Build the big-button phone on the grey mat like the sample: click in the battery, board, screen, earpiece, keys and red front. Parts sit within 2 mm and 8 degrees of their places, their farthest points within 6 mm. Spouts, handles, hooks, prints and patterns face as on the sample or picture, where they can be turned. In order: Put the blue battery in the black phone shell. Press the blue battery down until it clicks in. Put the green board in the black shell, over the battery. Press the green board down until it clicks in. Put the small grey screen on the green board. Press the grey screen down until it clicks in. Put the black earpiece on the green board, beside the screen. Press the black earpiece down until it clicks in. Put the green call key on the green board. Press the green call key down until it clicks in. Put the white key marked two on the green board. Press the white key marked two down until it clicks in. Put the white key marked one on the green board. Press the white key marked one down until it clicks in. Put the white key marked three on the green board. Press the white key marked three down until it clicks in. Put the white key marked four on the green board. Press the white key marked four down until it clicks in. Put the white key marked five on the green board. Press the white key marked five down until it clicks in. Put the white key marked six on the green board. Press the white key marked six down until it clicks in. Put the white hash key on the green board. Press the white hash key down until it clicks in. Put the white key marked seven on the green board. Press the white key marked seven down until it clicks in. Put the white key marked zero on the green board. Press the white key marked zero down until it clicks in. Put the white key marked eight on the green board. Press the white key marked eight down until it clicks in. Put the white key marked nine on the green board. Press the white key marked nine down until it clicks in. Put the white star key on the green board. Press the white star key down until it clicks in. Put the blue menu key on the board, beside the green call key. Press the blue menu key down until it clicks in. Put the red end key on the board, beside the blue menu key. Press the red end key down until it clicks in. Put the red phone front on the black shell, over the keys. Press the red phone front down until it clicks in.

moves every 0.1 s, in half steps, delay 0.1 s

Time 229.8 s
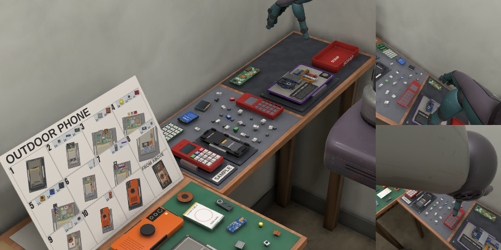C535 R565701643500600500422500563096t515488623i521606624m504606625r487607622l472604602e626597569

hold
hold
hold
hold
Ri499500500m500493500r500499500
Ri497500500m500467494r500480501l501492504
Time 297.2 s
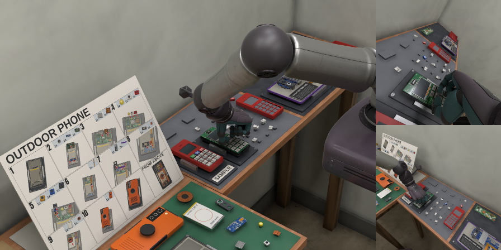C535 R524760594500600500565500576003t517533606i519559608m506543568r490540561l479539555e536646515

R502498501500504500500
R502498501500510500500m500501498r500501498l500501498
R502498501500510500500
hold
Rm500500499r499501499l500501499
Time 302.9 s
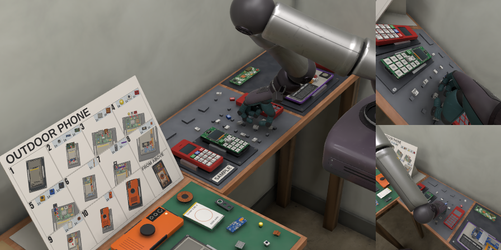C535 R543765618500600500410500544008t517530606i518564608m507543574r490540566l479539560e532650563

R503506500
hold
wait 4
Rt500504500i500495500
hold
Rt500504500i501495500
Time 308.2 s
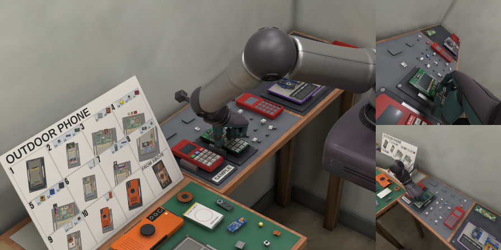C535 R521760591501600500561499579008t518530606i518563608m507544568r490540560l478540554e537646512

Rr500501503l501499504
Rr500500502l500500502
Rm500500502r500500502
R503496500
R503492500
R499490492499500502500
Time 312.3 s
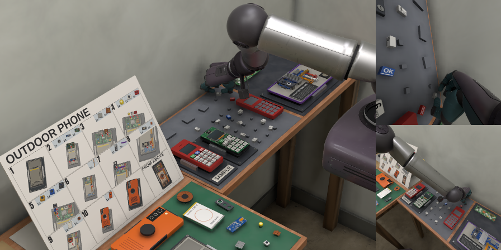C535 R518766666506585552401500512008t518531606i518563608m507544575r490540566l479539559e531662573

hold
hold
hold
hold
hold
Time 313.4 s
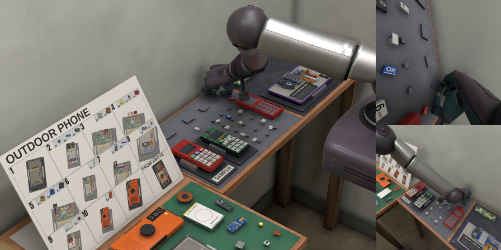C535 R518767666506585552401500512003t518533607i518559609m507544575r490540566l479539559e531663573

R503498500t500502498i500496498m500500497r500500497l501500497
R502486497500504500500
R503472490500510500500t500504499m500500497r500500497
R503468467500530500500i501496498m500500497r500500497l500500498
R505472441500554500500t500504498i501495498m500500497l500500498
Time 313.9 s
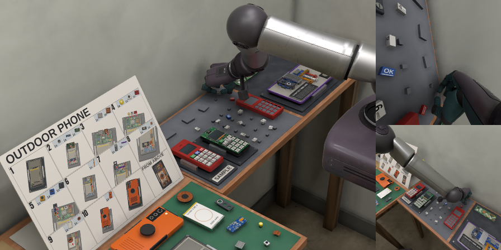C535 R518765665508585552401500515003t518533606i518558608m507544571r490540563l479539556e531661572

R505480415500576500500m500500497r500500497l500500498
R508484400502590501500
R510488395500598500500m500500497r500501498l500501498
R513488391500600500500
R513488394500602500500
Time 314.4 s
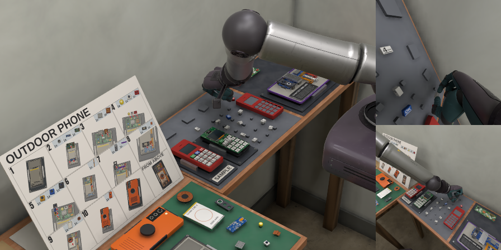C535 R520760646536585538428499569003t518533607i518558608m507544567r491540559l479540553e528655542

R513488394501602498500m500501498r499501499l500501499e502510418
R513488394501602498500e503510444
R513486394501602498500
R515488395500602500500
R515488398498600499500
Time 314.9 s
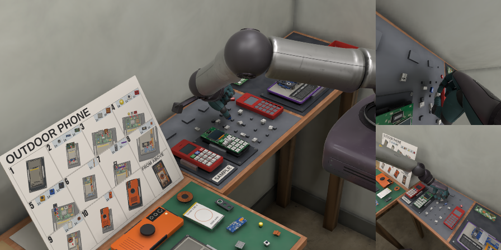C535 R523758624552585507488499599003t518533607i518558608m507545564r490541558l478541552e528656529

R516488404498594499500
R516490414498586499500
R514494430498570499500
R511500446498554499500
R507510468498534499500
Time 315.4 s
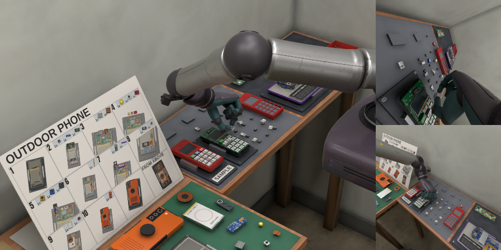C535 R526756602545585474553499585003t518533607i518558608m507545564r490541558l478541552e528657531

R504516485
R504514495t501503499i501497498m500500501r500501500
R504508501t500502499m500499502r500501501l501500501
Rm500499503r500500502l501499502
Ri500497499
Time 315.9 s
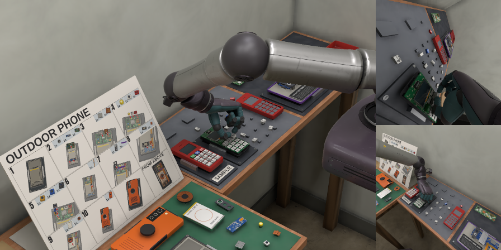C535 R526759597541585467565499576003t518533607i519558608m507545565r490542558l478541552e527659532

Rt501503499
hold
hold
R503496500
R503494500500502500500
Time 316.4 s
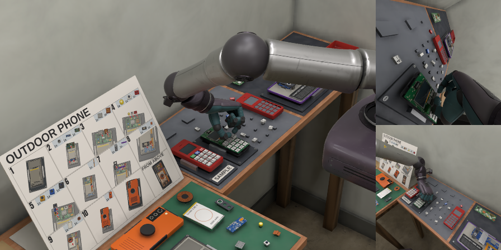C535 R527759598541585467565499576003t518533607i518558608m507544567r490541560l479540554e527659533

R506494499500510500500
R509496502500518500500
R509500502500516500500
R507504500
hold
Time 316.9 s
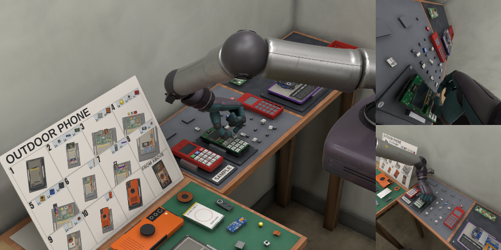C535 R527758598539585464570499571003t518533607i518558608m507544567r490541560l479540554e527659535

hold
hold
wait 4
R502498501500496500500
R502498501500492500500
R503498500500492500500
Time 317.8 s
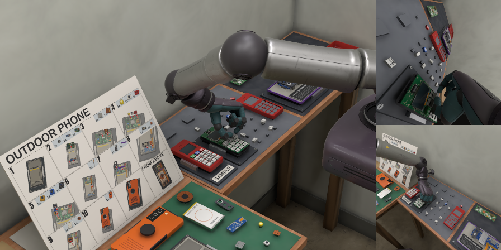C535 R527759598539585464570498571003t518533607i518558608m507544567r490541560l479540554e527660535

hold
hold
hold
Rt500502499i500499499
Rt499500500i500499500
Rt500498500i500502500
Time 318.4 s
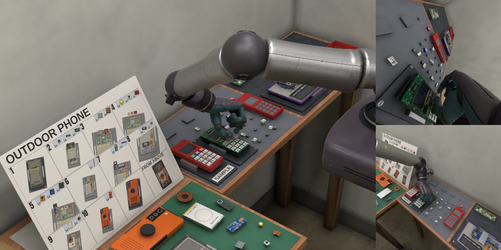C535 R528759598540585465568498573003t518533607i518558608m507544567r490541560l479540554e527659534

Rt500495502i499504500
Rt500497500i499506500m500500501r500500501l500500501
Rm500500503r500500502l500500502
Rt500500499
Rm500500504r500499503l500500502
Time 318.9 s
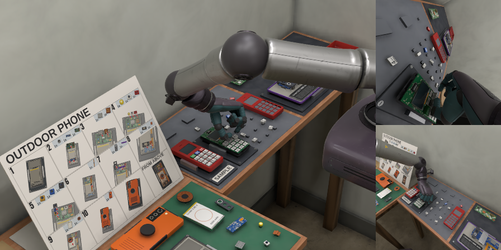C535 R528759597540585465568498573009t518530607i518564608m507544570r490541561l478540556e527659534

Ri500500499m499500503r500499503
Rm499500503r500499503l500500502
Rr500500502
Rm500500502r500500502
Ri500499500l500500501
hold
R502494501
R502486501l501499501
R503484500
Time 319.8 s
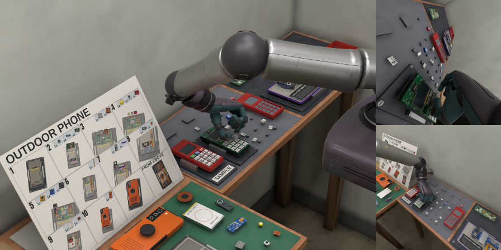C535 R527759598540585465568498573008t518530607i518563608m506543574r490540566l478540559e527659534

R503488500
hold
hold
hold
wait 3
R503490500500494503500t500502499i500499499
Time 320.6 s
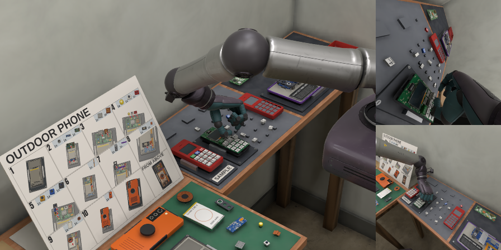C535 R527757598540585465568498573008t518530607i518563608m506543574r490540566l479539559e527658534

R501482498504482505500t500504499i501496499m500500498r500500497l500500498
R502482497507460513500t500501500i500499500m500501500r500500499l501500500
R504490495513438520500t500502499i500497499m500500499r500500498l500500499
R503496492512420527500t500499501i500501501m500500501r500500501l500500501
R505500494511412531500t500501500i500498500
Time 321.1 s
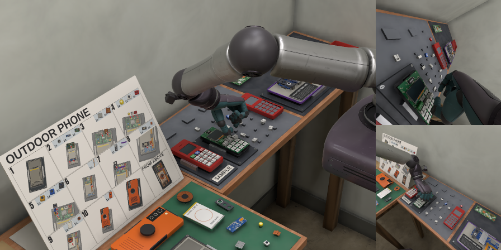C535 R527755598539590483541500591004t518533606i518561607m506543573r490540565l479539559e532650521

R504500495507408533500t500502499i500497499m500500497r500501498l500501498
R505502496502406534500t499500500i500499500m500500501r500500501l500500501
R507502498497406533500t500500501i500501501
R508502499492406534500t500499501l500500501
R507502500488410531500i500501500l501500500
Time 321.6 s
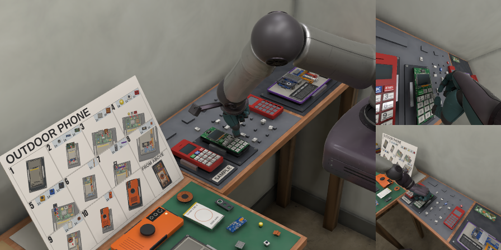C535 R527756598522598503479501598004t518533606i518561608m506543574r490540566l478539560e540639513

R506502502485416529500
R504506501486432525500
R503512500488448519500
R503520500491470511500
R503522500
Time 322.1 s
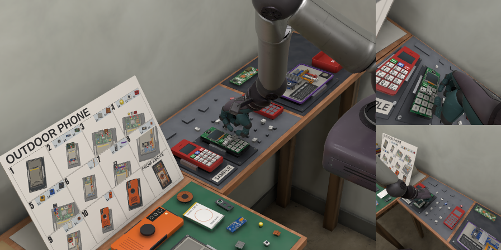C535 R527757598502600501432501573004t518533606i518561608m506543574r490540566l479539559e541628538

R503516500
hold
hold
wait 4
Rt500505500i500495500
hold
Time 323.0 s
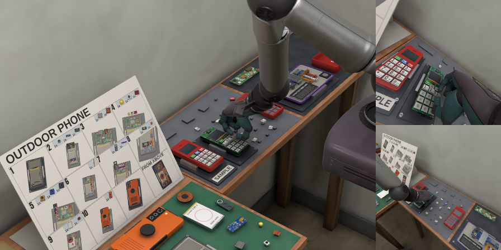C535 R527760598501600499430501571004t518533606i518561608m506543574r490540566l479539559e540630542

hold
Rt500499500i500497500
Rt500499499i500498499m500500499r500500499
Rt500501498i501496498m500500497r500500497l500500498
R503494500500498500500
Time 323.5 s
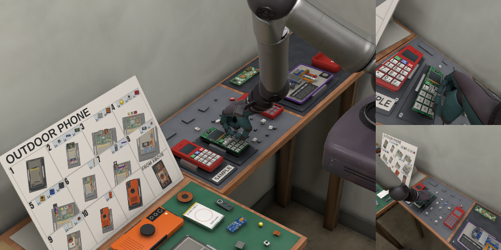C535 R527760598501600499430501571000t518535606i518557608m506543574r490540566l479539559e540630542

R502484501t501504498i501496498m500500497r500500497l500500497
R502478501502496501500m500500497r500500497
R499478502502494501500m500500497r500500497l501500498
R496488502500492503500m500500497r500500497l501501498
R493502502500490503500t500504498m500500497r500500497l500501498
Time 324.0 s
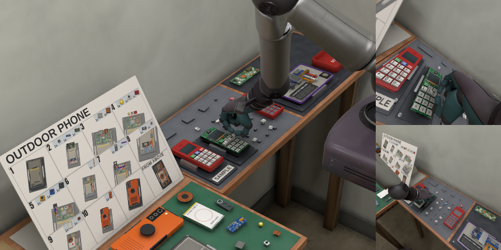C535 R527757598501600500427501569000t518535606i519556608m506543569r490540561l479539555e542627543

R493512502500490503500
R496518502m500501498r500501498l500501498
R500516500e484520498
R503508500500500500500e491514495
Rm500500499r499502499
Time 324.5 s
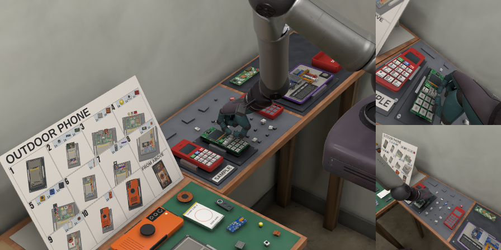C535 R525759598500600500424500565000t518535606i519556608m506544566r490541558l479541553e540630544

hold
hold
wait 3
Rt500502499i500498499
Rt500499500i500499500
Rt500498500i500502500
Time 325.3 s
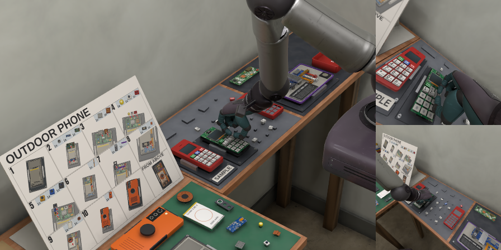C535 R526760598500600500424500565000t518535606i519556608m506544565r490542557l479541552e539630544

Rt500497500i500503500
Rt500498500i500504500m500500502r500499501l500500501
Rt500499500i499503500m500499505r500500503l500500503
Rm500500506r500500504l500499503
Rt500501500m500500506r500499503l500500503
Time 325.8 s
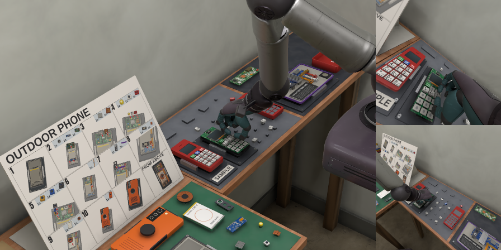C535 R526760598500600500424500565005t517532606i518560608m506543568r490542559l478541554e539630544

Rm500500505r500500502l501498503
Rm500500502r500500502l501498503
Rm500500502r500500502l501499503
Rr500500502
R502496501500494500500t500497500i500502500r500500502
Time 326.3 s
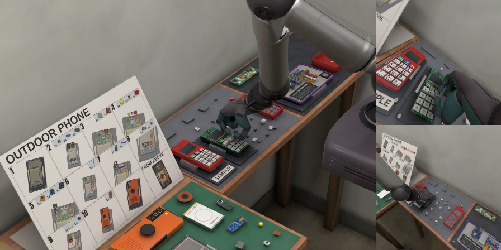C535 R526760598500600500424500565004t517533606i518561608m506543574r490541564l479539559e539630544

R502490501500486500500
R502488501502466501500t500498500r500499501
R503492500500442503500r500499501e505498552
R503496500502420504500e502508570
R503498500501406506500
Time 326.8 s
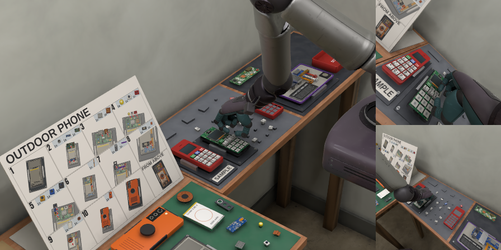C535 R525758598499600501408499539007t517531606i518563608m506543574r490540566l479539559e541630552

R504498498501398506500e500524576
R504500498498396506500
R504500498496396505500
R504500498496396505500e489540547
R503498500496402505500
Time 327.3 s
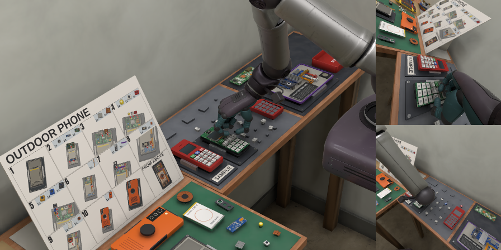C535 R525758598495600498407495464007t517531606i518563608m506543574r490540566l479539559e540635566

R503498500498414503500
R504500501498434503500
R503504500497456500500
R503508500497476500500
hold
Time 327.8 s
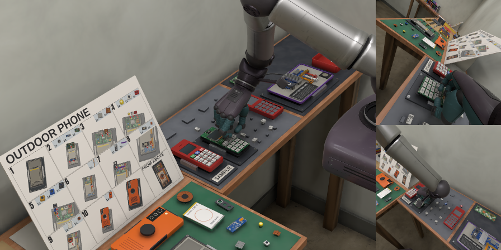C535 R525759598495600494434492425007t517531606i518563608m506543574r490540566l479539559e538641569

hold
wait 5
R502502501
hold
R502502501
R501500498502498501500
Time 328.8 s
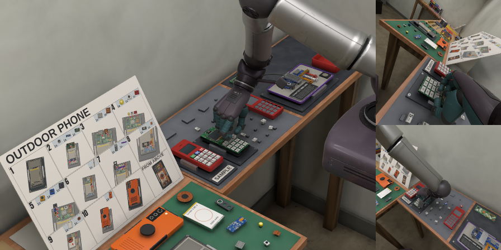C535 R525760598495600494435492425007t517531606i518563608m506543574r490540566l479539559e537642570

R501500498
hold
hold
Rt500505500i500495500
hold
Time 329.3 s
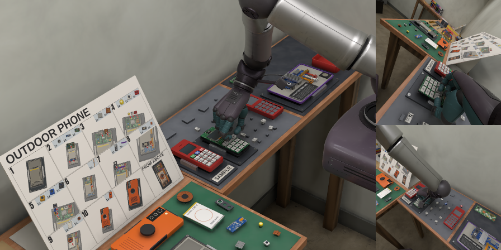C535 R525760598495600494435492424006t517532606i518562608m506543574r490540566l479539559e537642570

Ri500495500
Rt500498500i501495500
Rt500500499i500498499m500500499
Rt501503497i501496497m500500497r500500497l500500498
Ri501498498
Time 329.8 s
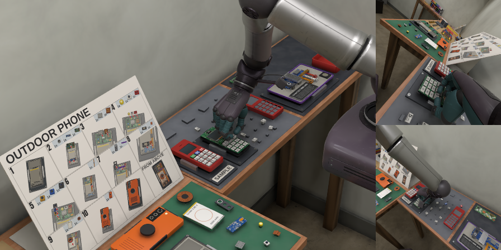C535 R525760598495600494435492424004t517532606i518558608m507544573r490540565l479539559e537642570

Rt501505498i501496498m500500497r500500497l501500497
Rt500504498m500500497r500500497
Rm500500497l501501498
Rm500500497r500500497l500500498
hold
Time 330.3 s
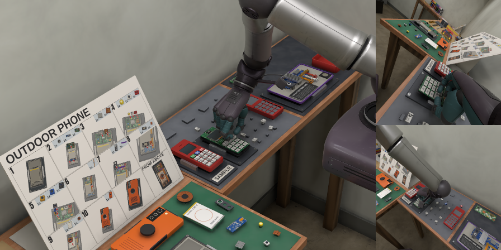C535 R525760598495600494435492424003t518533606i519559608m507544568r490540560l479540555e537642570

Rm500500497r500501498l500500498
hold
hold
Rm500501499r500501499l500501499
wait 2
R503498500500506500500
R503498500500510500500
hold
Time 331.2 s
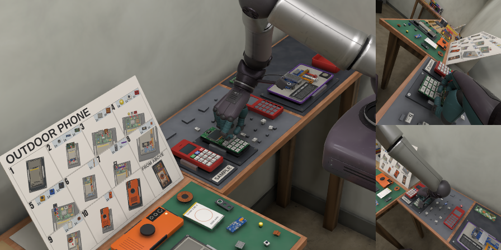C535 R525760598495600494434492425004t518533607i519559608m507545565r490542558l478541553e537642570

hold
hold
Rt500503498i500496498
Rt500501500i500499500
Rt500499500i500501500
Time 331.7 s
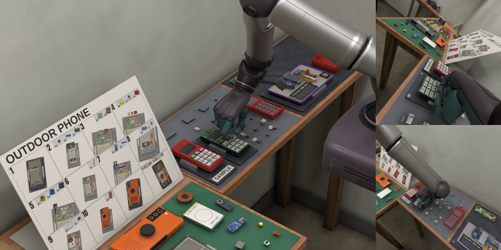C535 R525760598495600494432492427004t517533607i518559608m507545565r490542558l478541553e538642570

Rt500496501i500503500
Ri500504500
Rt500499500i499504500m500499503r500500502l500500502
Rm500500506
Rt500501499m500500506r500497504l501497503
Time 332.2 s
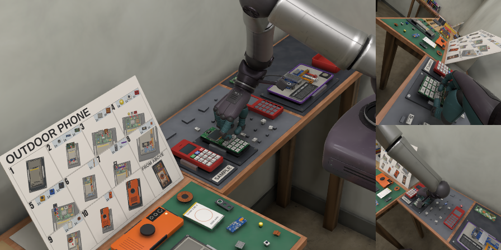C535 R525760598495600494432492427008t517530607i518563608m507544568r490542559l478541554e538642570

Rm500500506r500497504l501498503
Rl501499503
Rr500500502l500500502
Rr500500502l500500502
hold
R502494501r500501501
R503492502r500501501l500500501
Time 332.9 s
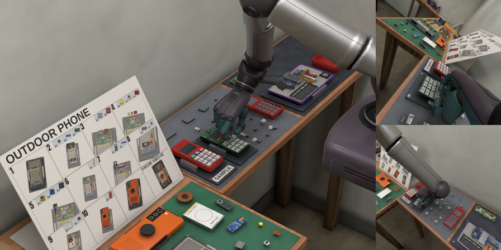C535 R525760598495600494432492427008t517530606i518564608m507544574r491539565l479539559e538642570

R511492516506500495500
R518496529511500489500m500500501
R516504528510500490500
R511512516
R506518505
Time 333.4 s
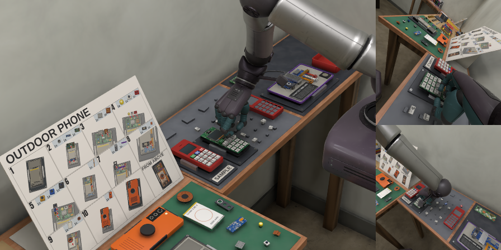C535 R527760602500600499432499427008t517530606i518564608m507544574r491540566l479539559e537642569

R504520501
R504526501
R506530502
Ri499502504
R510526503i499503506
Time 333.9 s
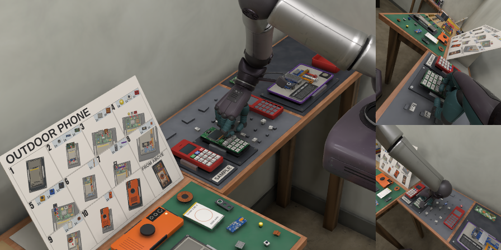C535 R526761602499600499432498427007t517530606i519561603m507544574r491540566l479539559e537643570

Ri498504508
Ri498504509
Ri498505510
R510522503t500502500i499502508
R510510503i499500505
R504494505t500503499i499502503m500500499
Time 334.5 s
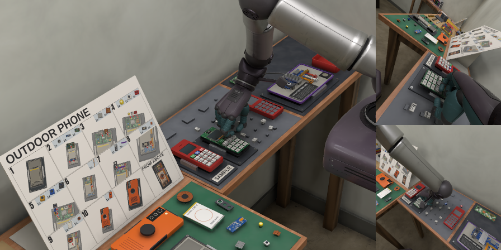C535 R527761602498600498432497427007t517531606i518561604m507544574r491540566l479539559e537643570

R479478517t501504498i500500502m500500497r500500497l501501498
R449468534504502498500i500499501l501500497
R419476546503504500500t500503499i500498500m500500497l501500497e490514497
R404494553t500502500m500500497r500500497l500500497
R401510553500504500500t500498501i500500501m500500503r499500503l500500503
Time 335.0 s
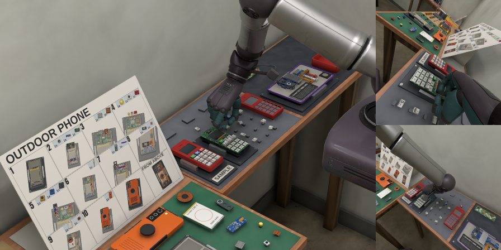C535 R519757607500600500431500428002t518535605i518561607m507544571r491540563l479539557e537642569

R409514549t500501500i500498500m500500502r499501502l500500502
R434518537502504501500t500497501i500500501m500499503r500501504l500500503
R456524524m499500502
R479530514l500500501
R492534507
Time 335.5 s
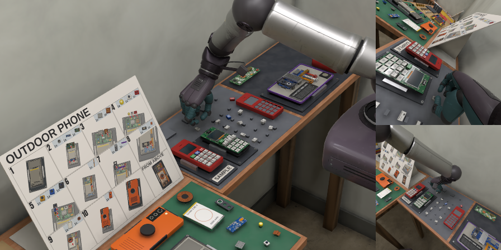C535 R501761617501600500429501429003t518534606i518561608m506543574r490540566l479539559e534654574

R500532503
R501528498
R501518498499500502500
hold
hold
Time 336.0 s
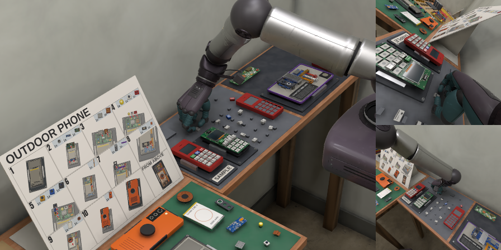C535 R500767617500600500429500429004t518533606i518561608m506543574r491541566l479539559e534658576

hold
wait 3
Rt500505500i501495500
hold
Ri500495500
Rt500497500i500499499
